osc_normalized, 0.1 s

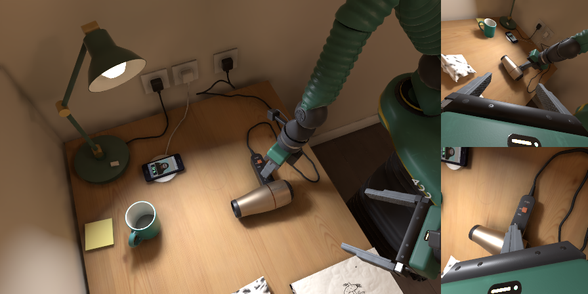R 458 -241 65, 31 -3 -95, -86 -44 -26, 0. L 408 16 280, 31 -67 -67, -79 -57 21, 110. Base. Camera 739 98 908, -20 -48 -86, -92 40 -1

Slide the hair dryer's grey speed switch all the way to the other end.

[-0.001, -0.022, -0.004, 0.000, 0.000, 0.000, 1.00, 0.000, 0.000, 0.000, 0.000, 0.000, 0.000, -1.00, 0.000, 0.000, 0.000]
